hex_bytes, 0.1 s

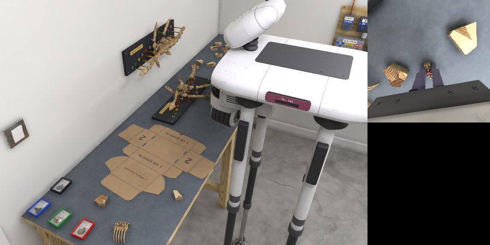R 285 1050 1772, 0 100 0, 69 0 72, 15. Base. Camera 1062, -1 60 80, 100 1 0

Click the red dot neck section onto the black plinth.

8007FF7C0800800800FF3800800800
